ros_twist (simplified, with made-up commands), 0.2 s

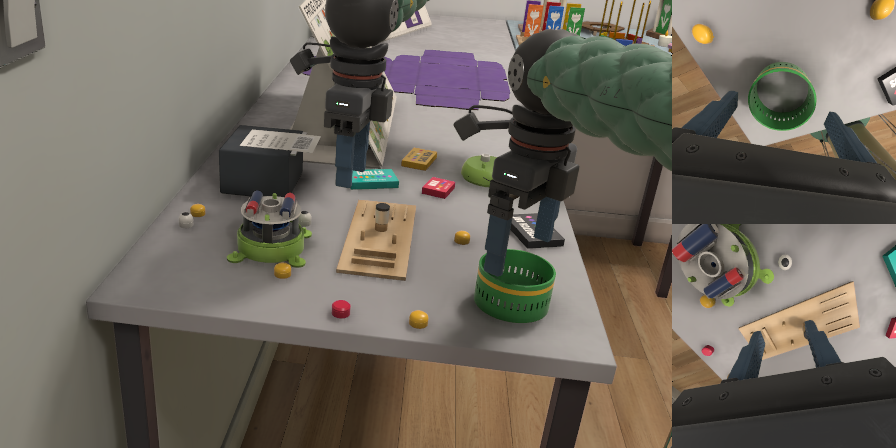R 790 -39 104, 1 0 -100, -36 -93 -1, 51. L 598 118 77, 0 0 -100, -69 -72 0, 108. Camera 863 858 474, -6 -89 -45, -100 4 4

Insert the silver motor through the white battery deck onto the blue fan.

right_twist: {linear: {x: -0.149, y: -0.056, z: -0.048}, angular: {x: -0.01, y: 0.03, z: -0.45}}
right_gripper: {position: 0.036}
left_twist: {linear: {x: 0.000, y: -0.001, z: 0.000}, angular: {x: 0.00, y: 0.00, z: 0.00}}
left_gripper: {position: 0.108}
